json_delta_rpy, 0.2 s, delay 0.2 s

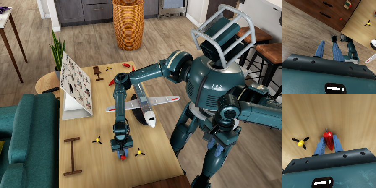R 497 -193 15, 0 0 -100, 89 -46 0, 27. L 404 230 377, 1 0 -100, -26 -96 0, 29. Base. Camera 964 413 1069, -54 -55 -64, -71 70 1

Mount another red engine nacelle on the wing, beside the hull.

{"right": {"position": {"x": -2.9, "y": 2.1, "z": 9.0}, "grip": 0.13}}
